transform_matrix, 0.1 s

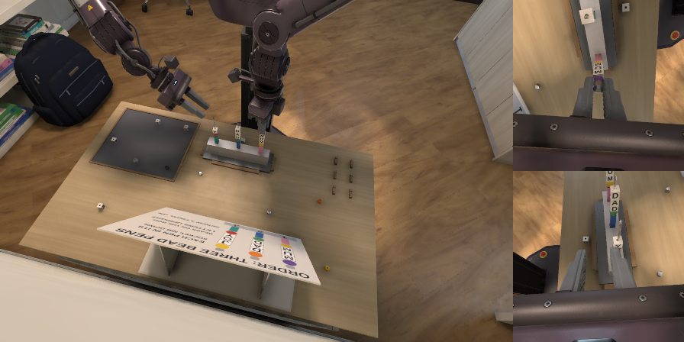R 305 -107 229, 0 77 -64, 100 0 0, 28. L 336 88 249, 0 0 -100, -97 24 0, 11. Base. Camera 799 142 786, -50 -7 -86, -22 97 5
right matrix: -0.004 1.000 -0.002 0.305 0.639 0.004 0.769 -0.107 0.769 0.002 -0.639 0.229; gripper: 0.028
left matrix: -0.245 -0.970 -0.002 0.336 -0.970 0.245 0.004 0.088 -0.004 0.003 -1.000 0.249; gripper: 0.011
base: 0.000 0.000 0.000

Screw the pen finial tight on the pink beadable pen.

right matrix: -0.004 1.000 -0.002 0.305 0.640 0.005 0.769 -0.107 0.769 0.002 -0.640 0.229
left matrix: -0.645 -0.764 -0.001 0.336 -0.764 0.645 0.006 0.088 -0.004 0.005 -1.000 0.248; gripper: 0.000
